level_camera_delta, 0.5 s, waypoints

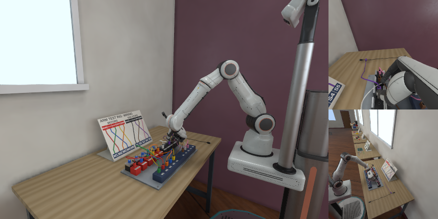R 55 434 1106, -40 79 47, 77 1 64, 10, tips 21 44 176, 22 90 178, 9 62 102, -14 57 92, -30 55 84. Base. Camera 533, 0 19 98, 100 -2 0

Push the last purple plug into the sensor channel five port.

R516407542512474483499t500500500i500498499m499500503r500500502l500500501 B500500500
